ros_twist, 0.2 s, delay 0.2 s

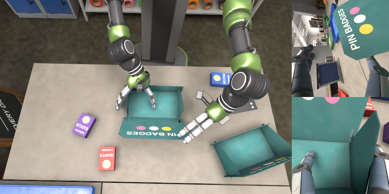R 522 -71 830, 67 -3 -74, 17 -97 19, 126, tips 0 -75 145, 12 74 147, -12 74 147. L 649 115 969, 64 -68 -36, -25 27 -93, 126, tips 0 75 145, 12 -74 147, -12 -74 147. Base. Camera 787 -7 1596, -37 -3 -93, -11 99 1

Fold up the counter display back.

right_twist: {linear: {x: 0.000, y: 0.000, z: 0.000}, angular: {x: 0.00, y: 0.00, z: 0.00}}
right_gripper: {position: 0.126}
right_thumb: {thumb_x: 0.000, thumb_y: 0.000, thumb_z: 0.000}
right_index: {index_x: 0.000, index_y: 0.000, index_z: 0.000}
right_middle: {middle_x: 0.000, middle_y: 0.000, middle_z: 0.000}
left_twist: {linear: {x: -0.097, y: -0.014, z: 0.020}, angular: {x: 0.00, y: 0.00, z: 0.00}}
left_gripper: {position: 0.126}
left_thumb: {thumb_x: 0.000, thumb_y: -0.003, thumb_z: 0.006}
left_index: {index_x: 0.000, index_y: 0.000, index_z: 0.000}
left_middle: {middle_x: 0.000, middle_y: 0.000, middle_z: 0.000}
cmd_vel: {linear: {x: 0.000, y: 0.000}, angular: {z: 0.00}}
